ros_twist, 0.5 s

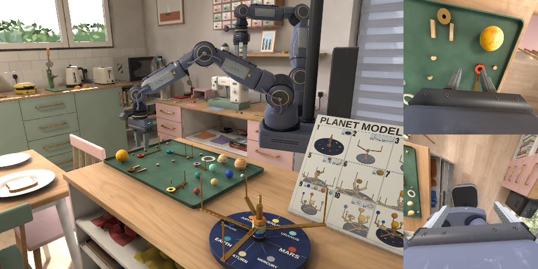R 354 -131 1247, 0 0 -100, 0 -100 0, 110. L 577 467 908, 0 1 -100, 97 -23 0, 44. Base. Camera -215 1416 1317, 45 -85 -29, -89 -46 -3

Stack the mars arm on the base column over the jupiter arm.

right_twist: {linear: {x: 0.000, y: 0.000, z: 0.000}, angular: {x: 0.00, y: 0.00, z: 0.00}}
right_gripper: {position: 0.110}
left_twist: {linear: {x: 0.043, y: -0.023, z: -0.006}, angular: {x: -0.01, y: 0.01, z: -0.06}}
left_gripper: {position: 0.044}
cmd_vel: {linear: {x: 0.000, y: 0.000}, angular: {z: 0.000}}
